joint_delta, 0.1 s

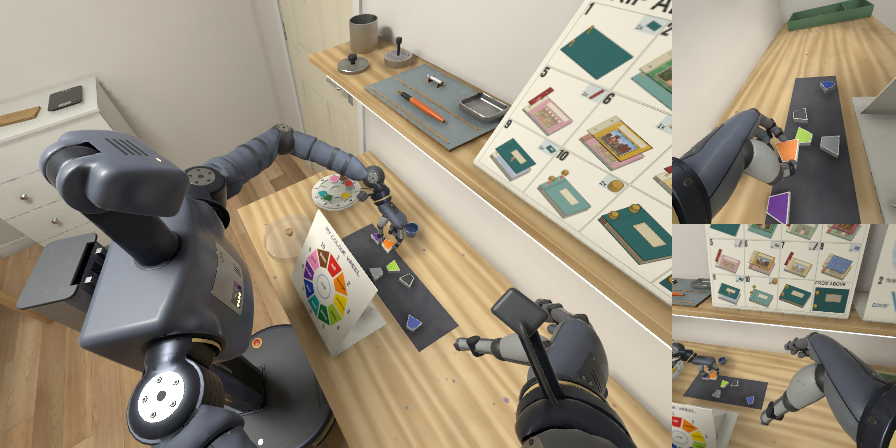R joints 89 54 -37 90 -83 93 -138, 527 -257 526, -8 57 -82, 99 15 0, 96, tips 15 -12 123, 21 106 124, 4 106 125, -13 107 122, -28 104 102. L joints 71 54 -93 85 -60 42 154, 537 196 75, -28 -29 -91, -72 69 0, 18, tips 15 -25 124, 16 -71 125, 7 -44 64, -9 -41 58, -21 -41 53. Torso joints 700. Camera 331 -354 915, 5 63 -78, 98 -20 -10

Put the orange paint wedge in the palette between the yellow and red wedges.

Rt500500500 L480588512522519485487486t501489497i501512497m500499498r499500499l500500499
